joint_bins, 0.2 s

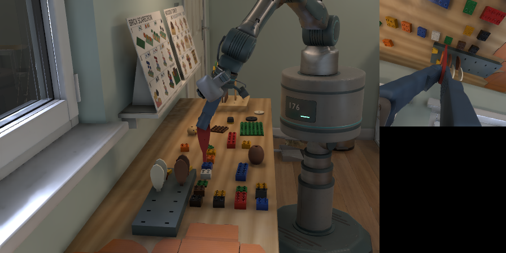R joints -14 58 60 -29 53 81, 795 89 195, 27 -33 -90, 78 63 0, 5. Torso joints 193. Base. Camera 1586 930 569, -63 -71 -31, -74 67 -4

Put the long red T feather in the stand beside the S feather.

128 120 127 131 136 123 0 128 128 128 128
